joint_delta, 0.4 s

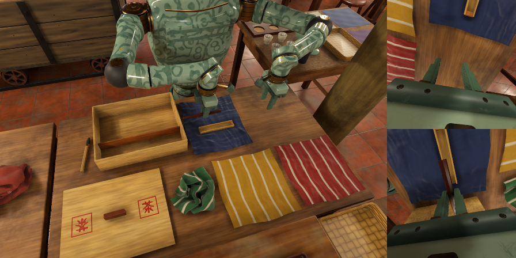R joints 98 23 -91 107 122 -109 30, 441 -52 120, 0 0 -100, 100 -1 0, 14. L joints 100 47 -88 111 127 -112 10, 473 200 149, 0 -1 -100, -100 1 0, 46. Torso joints 269. Base. Camera 1003 -285 813, -57 19 -80, 28 96 3

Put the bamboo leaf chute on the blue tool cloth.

R438418491421423522494496 L510540508488520480459500 B500500500
